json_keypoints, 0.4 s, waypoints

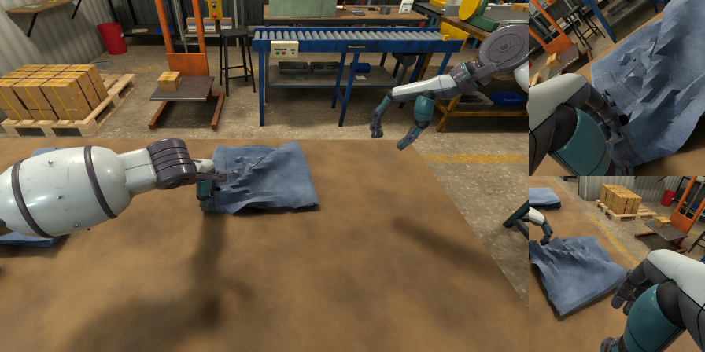R 753 -315 231, -19 22 -96, 76 65 0, 45, tips 21 25 153, 30 90 155, 6 90 155. L 720 163 44, 0 0 -100, -100 0 0, 41, tips 21 -27 153, 30 -89 154, 6 -89 154. Base. Head 0 43. Camera 221 0 592, 73 0 -68, 0 -100 0
{"right": {"points": [776.0, -341.8, 345.8, 728.1, -336.1, 231.3, 777.2, -293.9, 231.2], "thumb": [21.5, 25.4, 153.1], "index": [29.6, 90.5, 154.5], "middle": [5.7, 90.5, 154.8]}, "left": {"points": [720.8, 163.6, 163.6, 689.9, 163.5, 43.8, 750.8, 163.4, 43.5], "thumb": [21.5, -27.3, 153.2], "index": [29.6, -88.6, 154.1], "middle": [5.7, -88.6, 154.3]}, "base": [0.0, 0.0, 0.000], "head": [-0.001, 0.750]}

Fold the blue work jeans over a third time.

{"right": {"points": [776.0, -341.6, 346.0, 728.3, -335.7, 231.5, 777.0, -293.8, 231.3], "thumb": [21.1, 25.3, 153.1], "index": [29.6, 89.7, 154.5]}, "left": {"points": [712.8, 185.3, 225.1, 682.5, 179.8, 105.2, 742.9, 181.0, 105.1], "thumb": [21.5, -26.9, 153.4], "index": [29.5, -89.3, 154.2], "middle": [5.7, -88.1, 154.3]}}
